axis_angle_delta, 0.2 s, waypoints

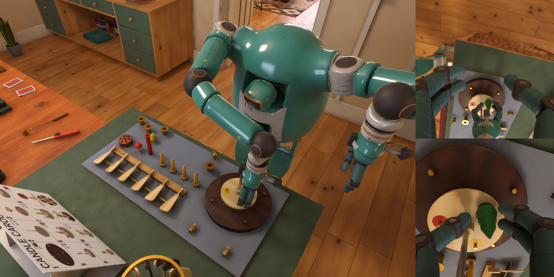R 457 131 96, 8 -6 -99, 96 26 6, 34, tips 0 -26 146, 12 25 147, -12 25 146. L 392 365 306, 0 0 -100, 99 17 0, 50, tips 0 34 145, 12 -33 147, -12 -33 147. Base. Camera 946 321 850, -59 -41 -69, -58 81 0

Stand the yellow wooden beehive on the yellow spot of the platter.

right position: 0.0 0.0 1.2; gripper: 3.5; thumb: 0.0 0.0 0.0; index: 0.0 0.0 0.0; middle: 0.0 0.0 0.0
left position: 0.0 0.0 0.0; gripper: 5.0; thumb: 0.0 0.0 0.0; index: 0.0 -0.1 0.0; middle: 0.0 -0.1 0.0
base: 0.0 0.0 0.0
